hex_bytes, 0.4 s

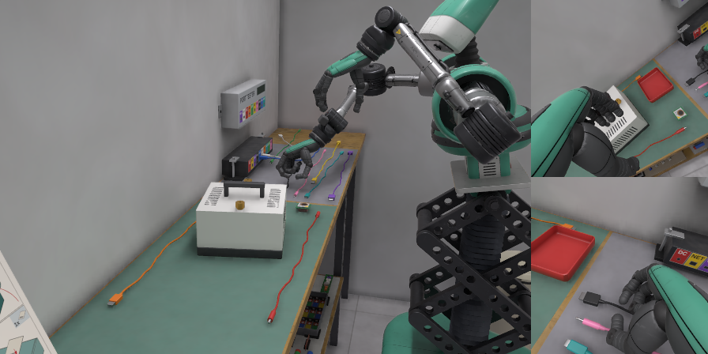R 86 503 1551, -12 89 -44, -96 0 27, 6, tips 18 32 107, 18 62 108, 7 44 74, -10 40 66, -22 39 59. L 181 231 1286, 0 100 0, 97 0 -26, 61, tips 15 -9 125, 21 -85 126, 4 -85 125, -12 -86 122, -27 -87 110. Base. Camera 538, 0 30 95, 100 -1 0

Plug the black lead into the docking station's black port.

7E082387A8128057E5EFA8008008008008008008008008008008008008008008008008008008008008005E0800800800800800800800800800800800800800800800800800800
